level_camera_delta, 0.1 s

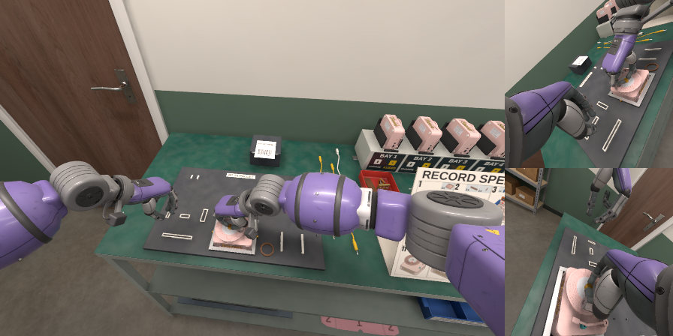R -63 567 330, 0 100 1, -89 -1 46, 2, tips 18 34 106, 18 57 108, 6 45 63, -10 43 56. L -227 488 326, 0 100 -1, -58 0 -81, 12, tips 15 -33 124, 24 -61 125, 7 -60 126, -10 -40 66. Base. Head 5 45. Camera 622, 0 70 71, 100 0 0

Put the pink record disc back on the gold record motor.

R500503500500500500498t501510495i502489494m500499500r500500500 L500500500500500500501i500500500m500500500r500499499 B500500500
